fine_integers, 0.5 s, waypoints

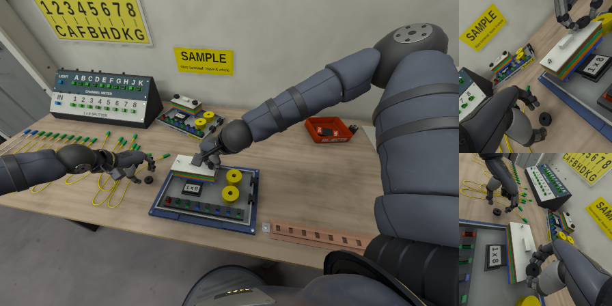R 476 -51 890, 0 0 -100, 90 43 0, 23, tips 15 27 124, 24 65 125, 6 65 126, -9 41 57, -21 40 52. L 534 193 838, 0 0 -100, -77 64 0, 44, tips 15 -17 125, 24 -76 125, 6 -76 125, -10 -40 66, -21 -39 59. Base. Head -15 48. Camera 126 -21 1331, 65 -17 -74, -26 -97 0
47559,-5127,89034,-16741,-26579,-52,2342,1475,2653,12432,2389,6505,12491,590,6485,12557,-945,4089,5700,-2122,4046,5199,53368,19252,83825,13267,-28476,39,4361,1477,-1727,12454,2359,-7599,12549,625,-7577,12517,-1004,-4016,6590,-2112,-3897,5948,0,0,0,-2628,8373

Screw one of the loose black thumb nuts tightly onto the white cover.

47555,-5081,88993,-25584,-18204,-36,745,1806,4118,12106,2308,6016,12350,599,5693,12267,-1004,4337,5563,-2101,4092,5164,53398,19286,83808,13266,-28475,41,4360,1493,-1727,12459,2356,-7647,12548,602,-7622,12514,-1007,-4022,6587,-2083,-3890,5954,8,0,-3,-2625,8371
